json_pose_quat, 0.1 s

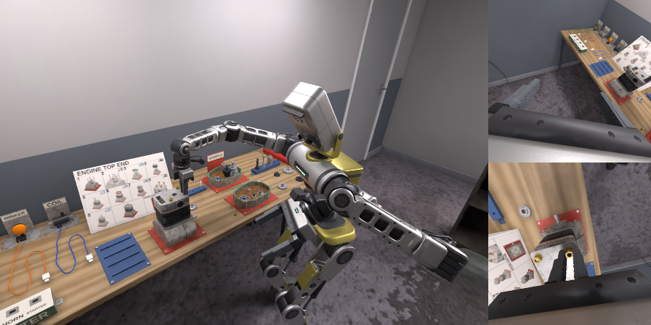R 567 -169 244, 0 1 -100, -35 94 1, 13. L 404 347 421, 80 -17 -58, -21 -98 1, 110. Base. Camera 612 797 893, -27 -84 -47, -96 29 4
{"right": {"position": [0.567, -0.169, 0.244], "rotation": [0.000, -0.177, 0.984, 0.003], "gripper": 0.013}, "left": {"position": [0.404, 0.347, 0.421], "rotation": [0.050, 0.883, -0.091, 0.458], "gripper": 0.110}, "base": [0.000, 0.000, 0.000]}

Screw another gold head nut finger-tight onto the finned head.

{"right": {"position": [0.566, -0.169, 0.239], "gripper": 0.000}}
